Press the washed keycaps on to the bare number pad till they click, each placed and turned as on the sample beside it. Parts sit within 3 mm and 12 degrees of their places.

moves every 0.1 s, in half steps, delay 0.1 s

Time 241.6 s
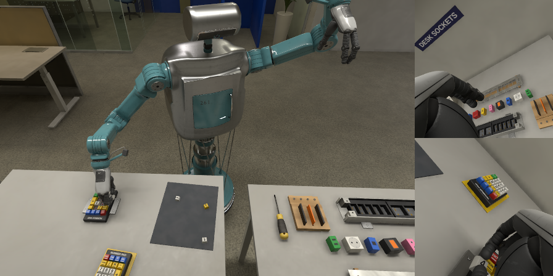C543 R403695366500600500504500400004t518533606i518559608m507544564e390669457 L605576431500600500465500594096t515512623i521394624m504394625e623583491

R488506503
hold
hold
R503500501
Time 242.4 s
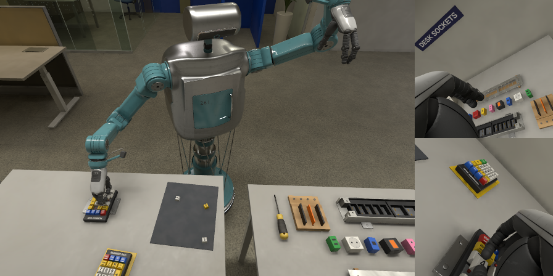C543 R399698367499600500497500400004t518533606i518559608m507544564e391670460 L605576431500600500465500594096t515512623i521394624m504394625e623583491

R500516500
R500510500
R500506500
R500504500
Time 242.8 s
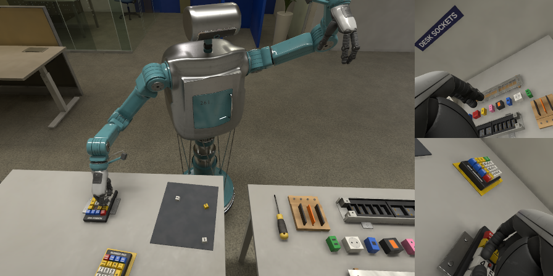C543 R399700367499600500497500400004t518533606i518559608m507544564e392671460 L605576431500600500465500594096t515512623i521394624m504394625e623583491

hold
Rt499501500i500498499
Rt499500500i500499500
Rt500499500i500501500
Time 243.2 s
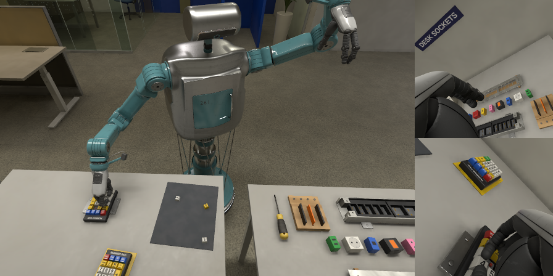C543 R399701367499600500497500400004t518533607i518559608m507544564e392671460 L605576431500600500465500594096t515512623i521394624m504394625e623583491

Rt501498500i500503500
Rt500496500i499505500m500500502
Rt500498500m500499506
Rm500500506
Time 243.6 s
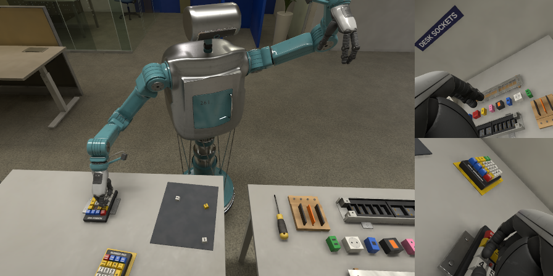C543 R399701367499600500497500400009t518530606i518563608m507544566e392671460 L605576431500600500465500594096t515512623i521394624m504394625e623583491

Rm500500506
R500496500m500500504
R500488500
R500478500m500500502
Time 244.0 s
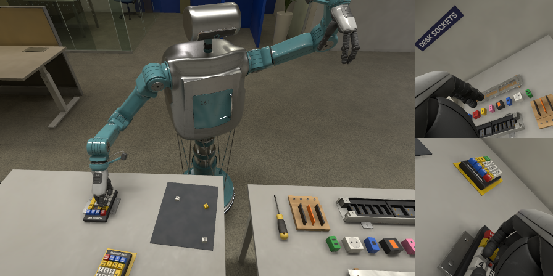C543 R399700367499600500497500400009t518530606i518564608m507543573e392671460 L605576431500600500465500594096t515512623i521394624m504394625e623583491

R500472500500502500500
R513474494t500499500i500501500
R536480485500500500500
R558488476500496500500
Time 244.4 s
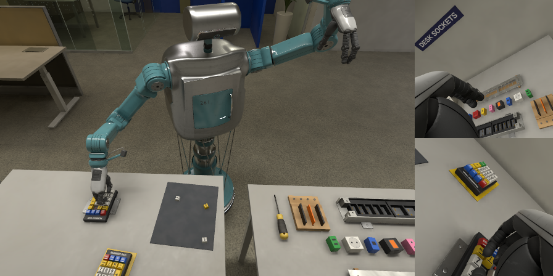C543 R401695366499600500496500400010t518529606i518565608m507543574e391670458 L604576431500600500465500594096t515512623i521394624m504394625e623583491

R577492469
R591496465500496500500
R603498461500494500500
R611500456499494498500
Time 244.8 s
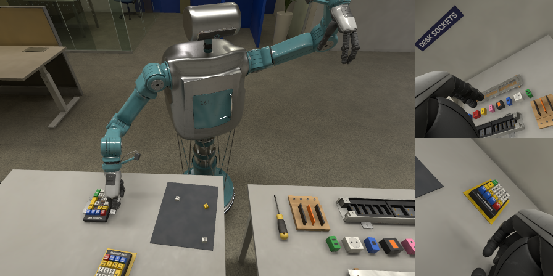C543 R418693360499600500499500400011t518529606i518565608m507543574e394671449 L605576431500600500465500594096t515512623i521394624m504394625e623583491

R619502453499494498500
R625506452500494500500e575518424
R627508451500492500500
R627510451499492498500
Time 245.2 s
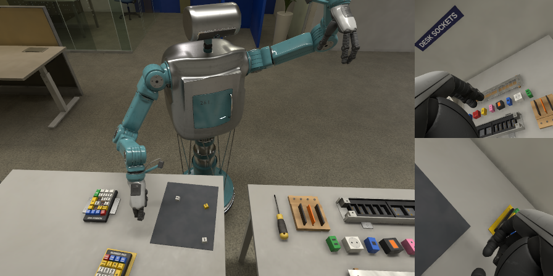C543 R444694349499600500503500400011t518529606i518565608m507543574e405674432 L604576431500600500465500594096t515512623i521394624m504394625e623583491

R625512452499494498500
R622514454499494498500
R616514455499494498500
R606516459499494498500
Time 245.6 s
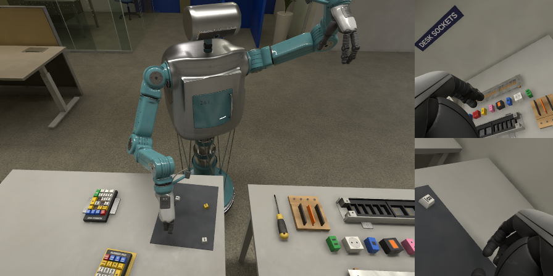C543 R473697338499600500509500400011t518529606i518565608m507543574e430674416 L605576431500600500465500594096t515512623i521394624m504394625e623583491

R595518463
R582520469500496500500
R567520476
R545514482499498498500
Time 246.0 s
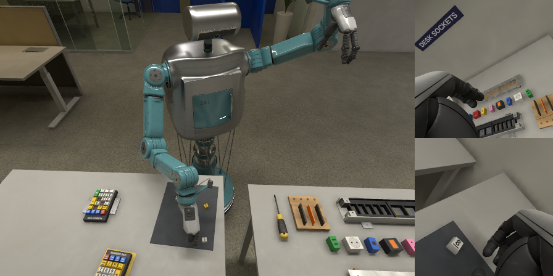C543 R491701331499600501512501401011t518529606i518565608m507543574e445671410 L605576431500600500465500594096t515512623i521394624m504394625e623583491

R519508493
hold
R498500501
hold
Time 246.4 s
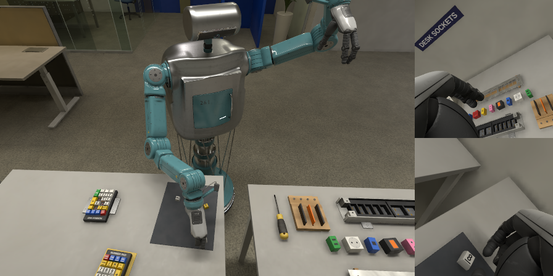C543 R494702330500600500512500401011t518529606i518565608m507543574e447670410 L604576431500600500465500594096t515512623i521394624m504394625e623583491

hold
R513504494
R524510490
R521516492
R508520498
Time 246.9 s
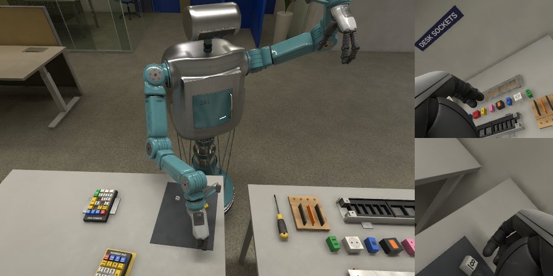C543 R496703329500600500512500401011t518529606i518565608m507543574e449669409 L604576431500600500465500594096t515512623i521394624m504394625e623583491

R500518500
R498514501t500503500i500497500
Rt500505500i501495500
Ri501495500
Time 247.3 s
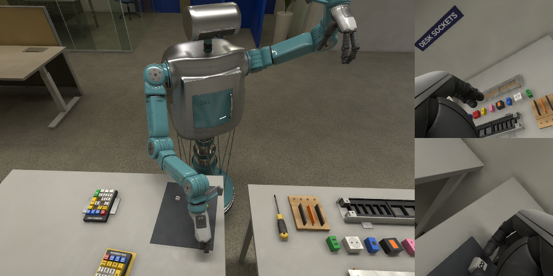C543 R497706329500600500512500401010t518529606i518564608m507543574e450670410 L604576431500600500465500594096t515512623i521394624m504394625e623583491

Ri501495500
Rt500502500i501495500
Rt500498499i500498499
Rt500501498i500497497m500500498
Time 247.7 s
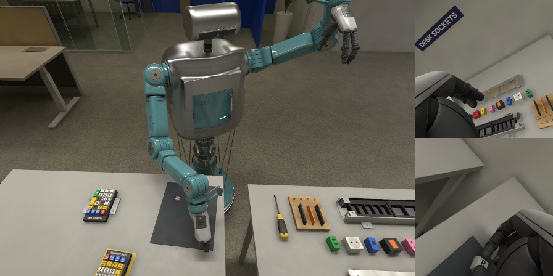C543 R497706329500600500512500401004t518533607i519560609m507543574e450670410 L605576431500600500465500594096t515512623i521394624m504394625e623583491

Rm500500497
R500498500t500504499i500497499m500500497
R500486500m500500497
R497472499t500503498m500500497
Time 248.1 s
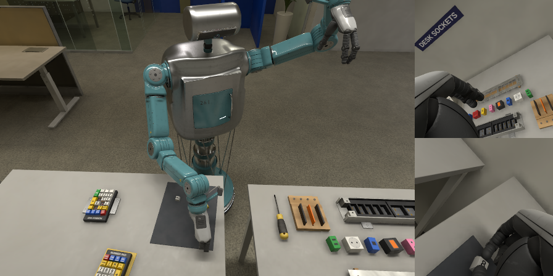C543 R497707329500600500512500401004t518532606i518559608m507544572e450670410 L605576431500600500465500594096t515512623i521394624m504394625e623583491

R478464506t500504498i501495498m500500497
R457464514500502500500m500500497
R435474521
R421480525500504500500m500500497
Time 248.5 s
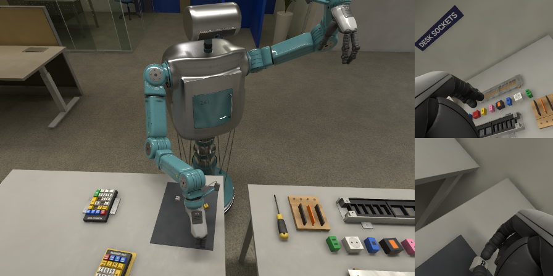C543 R493700330500600500511500401004t518533607i518559608m507544568e446670410 L605576431500600500465500594096t515512623i521394624m504394625e623583491

R410486529
R400488533501504502500
R391488536501506502500
R385490537500506500500
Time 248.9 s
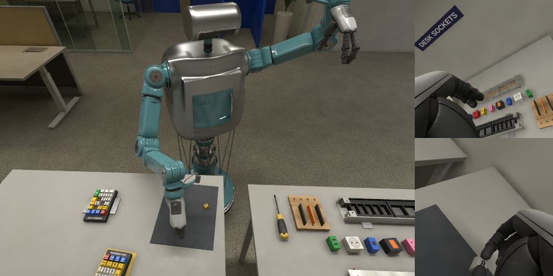C543 R474696336500600500509500400004t518533607i518559608m507544565e431674416 L605576431499600500465500594096t515512623i521394624m504394625e623583491

R380490538500506500500
R377492540503506501500
R377496540503506501500
R377498540
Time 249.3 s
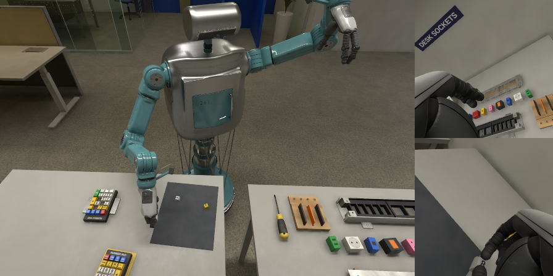C543 R448694345500600500504500400004t518532607i518559608m507544565e412674426 L605576431499600500465500594096t515512623i521394624m504394625e623583491

R378498539500504500500
R382500537500506500500
R388504535501506502500
R394504534501506502500
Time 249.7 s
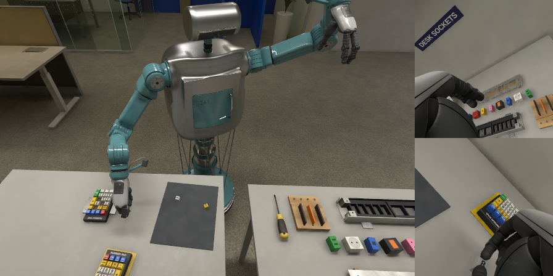C543 R422694353500600500501500400004t518532607i518559608m507544565e397671441 L604576431500600500465500594096t515512623i521394624m504394625e623583491

R404506530
R413508527500504500500
R429512522500504500500
R446512519
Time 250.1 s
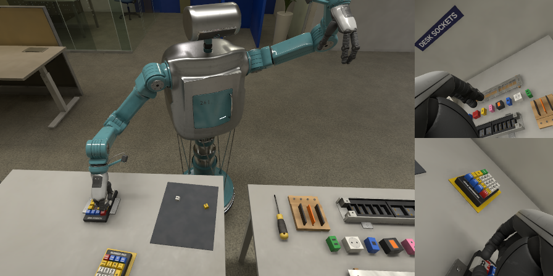C543 R400695360500600500497500400004t518533607i518559608m507544565e390669454 L605576431500600500465500594096t515512623i521394624m504394625e623583491

R469508510501502502500
hold
hold
hold
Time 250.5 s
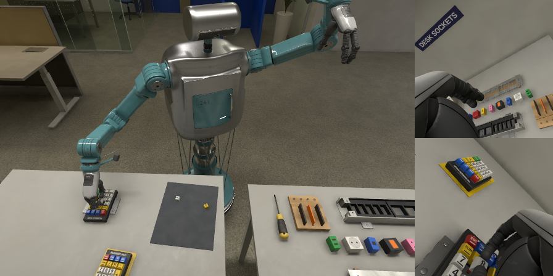C543 R394697362500600500496500400004t518533607i518559608m507544565e390668455 L605576431500600500465500594096t515512623i521394624m504394625e623583491

R501508502500502500500
R501516502500504500500
R500520500500504500500
R500516500
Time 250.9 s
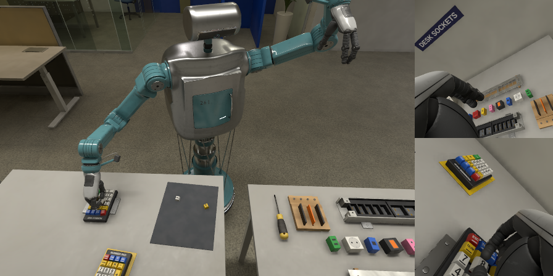C543 R394698362500600500495500400004t518532607i518559608m507544565e390669456 L605576431500600500465500594096t515512623i521394624m504394625e623583491

R500510500
hold
R500502500
Rt500503498i501496498m500501500
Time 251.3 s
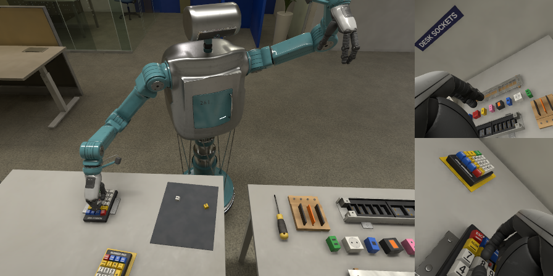C543 R394700362499600500494500400004t518532607i518559608m507544565e391670456 L605576431500600500465500594096t515512623i521394624m504394625e623583491

Rt500501499i500499499m500501500
Rt500499500i500501500m500499500
Rt500498500m500499500
Rt500497500i500502500
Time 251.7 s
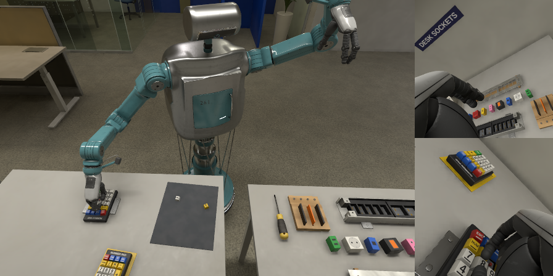C543 R394701362500600500494500400004t518532607i518559608m507544565e391670456 L605576431500600500465500594096t515512623i521394624m504394625e623583491

Rt500497500i499505500m500500504
Rt500499500m500500506
Rm500500506
R500498500i500501499m499500505
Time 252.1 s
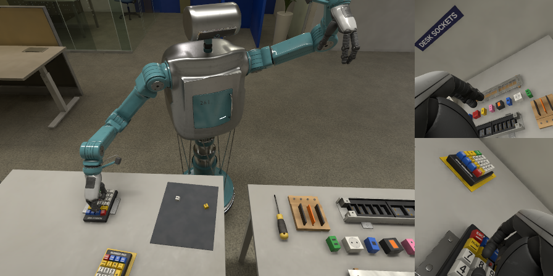C543 R394701362500600500494500400009t518529607i518564608m507543568e391670456 L605576431500600500465500594096t515512623i521394624m504394625e623583491

R500492500
R500484500
R502476499500498500500m500500501
R504472500500496500500t500499500
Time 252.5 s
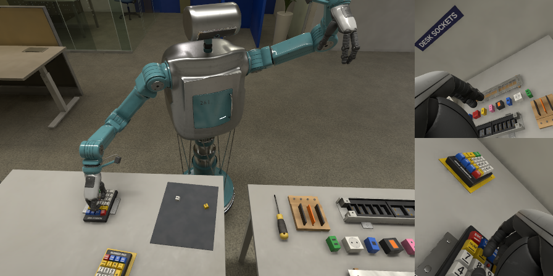C543 R394699362500600500494500400009t518530607i518565608m506543573e391669456 L605576431500600500465500594096t515512623i521394624m504394625e623583491

R524476504500498500500
R549482508500502500500
R573490512500504500500
R591494515500506500500m500501501
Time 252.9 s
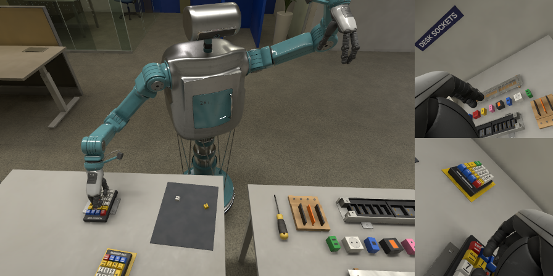C543 R399694363499600500495500400010t518529607i518565608m506543574e390669455 L604576431500600500465500594096t515512623i521394624m504394625e623583491

R606500517500506500500
R615504519500506500500
R620508520502506499500
R622510519502508499500
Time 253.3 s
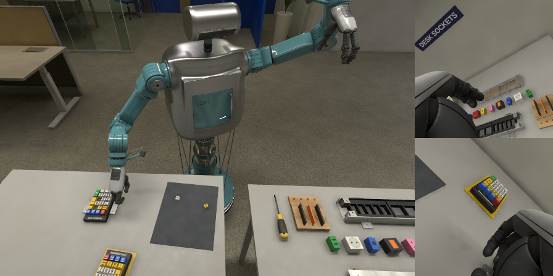C543 R421694366499600500491499400011t518529607i518565608m506544574e396674452 L605576431500600500465500594096t515512623i521394624m504394625e623583491

R622514519499508498500
R616518518499506498500
R609520518502506499500
R598522515502504499500
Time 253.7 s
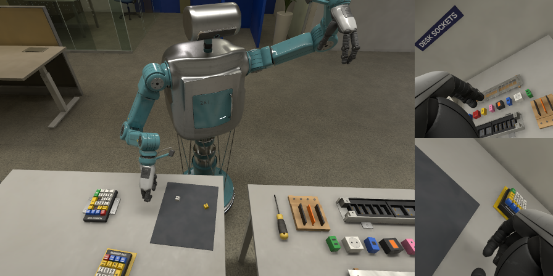C543 R447697371499600499485499401011t518529607i518565608m506544574e409681446 L605576431500600500465500594096t515512623i521394624m504394625e623583491

R580524512500504500500
R560522510
R532514506
hold
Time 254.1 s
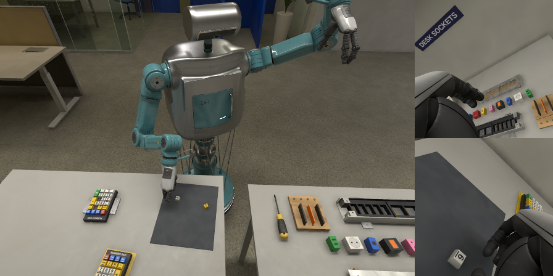C543 R464701373499600500482500402011t518529607i518565608m506544574e422685443 L605576431500600500465500594096t515512623i521394624m504394625e623583491

R500502500
R500500500
R502500499
R511504491
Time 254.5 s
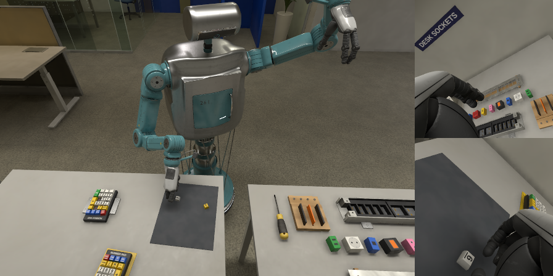C543 R466702374499600500482500402011t518529607i518565608m506544574e423686443 L605576431500600500465500594096t515512623i521394624m504394625e623583491

R520508483
R515514486
R506518494
R500518500
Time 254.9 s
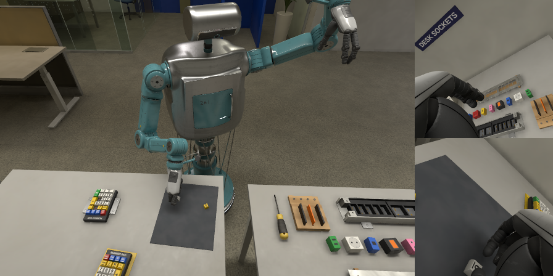C543 R468704371499600500482500402011t518529607i518565608m506544574e425686442 L605576430500600500465500594096t515512623i521394624m504394625e623583491

R501514502t500503500i500497500
Rt500505500i501495500
R500502500
Ri501495500
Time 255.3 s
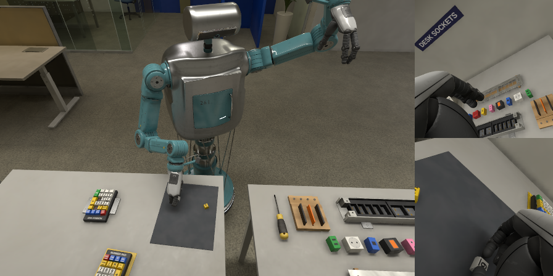C543 R469707371499600500482500402005t518533607i518561608m506544575e425686443 L605576431500600500465500594096t515512623i521394624m504394625e623583491

Rt500502500i500495500
Rt500498499i500499499
Rt500500498i500498498m500500498
Rt500502498m500500497
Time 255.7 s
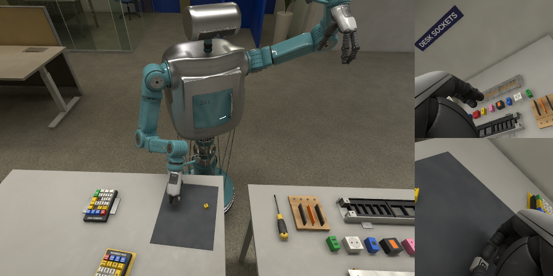C543 R468706371499600500482500402005t518532607i518559608m506544574e425686443 L605576431500600500465500594096t515512623i521394624m504394625e623583491

R500498500t500504498i500497499m500500497
R500486500t500503499m500500497
R496472498500498500500m500500497e494494483
R481464488500486500500m500500497
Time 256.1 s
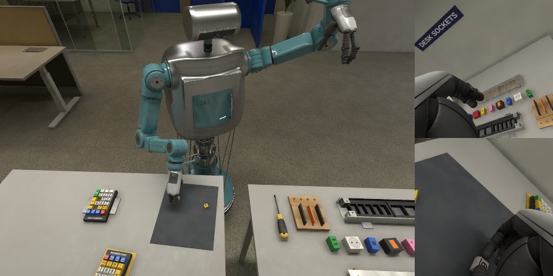C543 R468705371499600500482500402004t518533606i518559608m506544570e425686443 L605576431500600500465500594096t515512623i521394624m504394625e623583491

R461464475500474500500m500500497
R439470465500462500500
R424478460502452499500m500500497
R409484462502442499500
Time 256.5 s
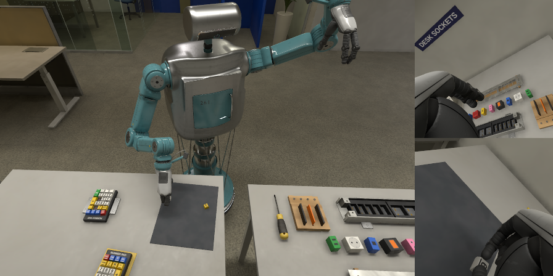C543 R456697364499600500509500400004t518533606i518559608m506544567e410679438 L605576431500600500465500594096t515512623i521394624m504394625e623583491

R398486464500434500500
R388486470500428500500
R382488479502424499500e419424505
R377490491502422499500e442436500
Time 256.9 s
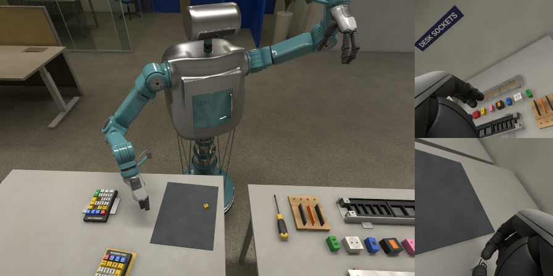C543 R436695358498600500551501414004t518533606i518559608m506544565e393667439 L604576431500600500465500594096t515512623i521394624m504394625e623583491

R377494502501420497500e460446492
R382498513499424498500
R390502523500428500500
R401506530500434500500
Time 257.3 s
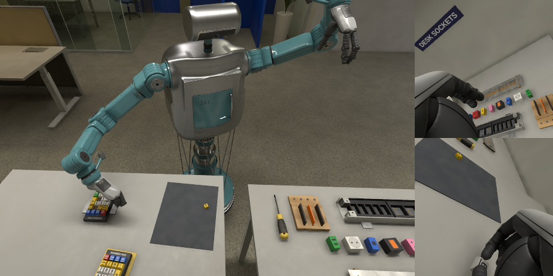C543 R410694359500600500589500454004t518533606i518559608m506544565e384655438 L605576430500600500465500594096t515512623i521394624m504394625e623583491

R415508533500442500500
R431512533501454502500
R447516528502464503500
R470512516503480501500
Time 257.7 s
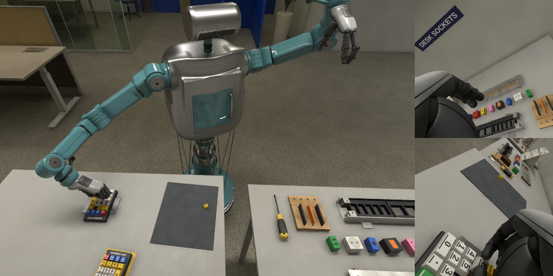C543 R393695366500600499600500490004t518533606i518559608m506544565e381648434 L605576431500600500465500594096t515512623i521394624m504394625e623583491

hold
R501500502501498502500
hold
hold
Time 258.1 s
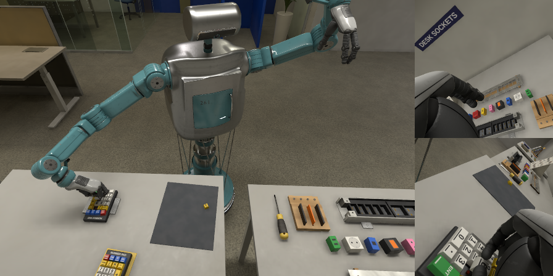C543 R390696367500600500600500497004t518533606i518559608m506544565e381647432 L605576431500600500465500594096t515512623i521394624m504394625e623583491

R498512501
R499520503
R499520503
R500514500
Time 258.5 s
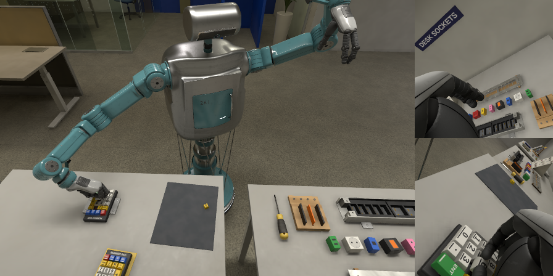C543 R390699367500600500600500497004t518533606i518559608m506544565e382648432 L605576431500600500465500594096t515512623i521394624m504394625e623583491

R500508500
R500504500
R500502500
hold
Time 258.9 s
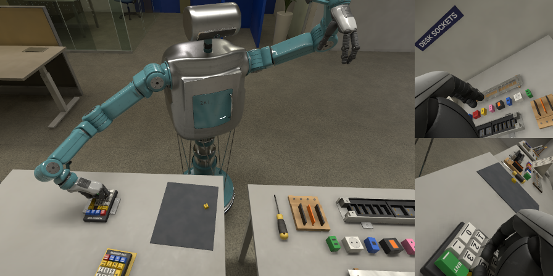C543 R390701367500600500600500497004t518533606i518559608m506544565e382649432 L605576431500600500465500594096t515512623i521394624m504394625e623583491

Rt500501500i500499500
Rt500499500i500501500
Rt500498500i500502500
Rt500497500i500503500
Ri500504500m500500504
Rm500500506
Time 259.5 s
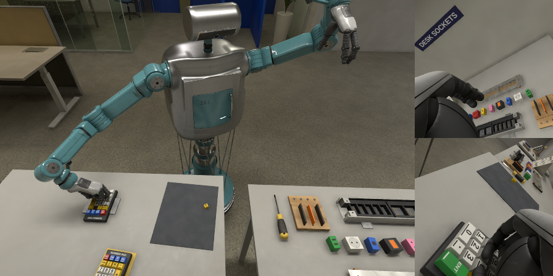C543 R390701367500600500600500497008t518530607i518562608m506544565e382649432 L605576431500600500465500594096t515512623i521394624m504394625e623583491

Rm500500506
Rm500500505
R500492500
R500484500m500500502
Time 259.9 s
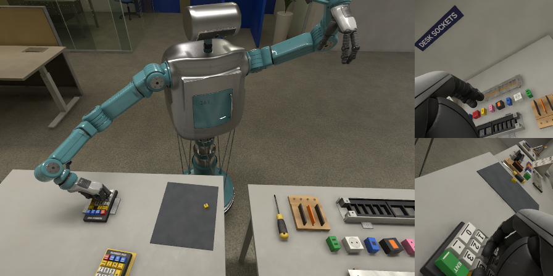C543 R390701367500600500600500497009t518530607i518564608m506544572e382649432 L605576431500600500465500594096t515512623i521394624m504394625e623583491

R500476500
R504472500i499501500
R525478499500498500500
R547486497500494500500t500499500
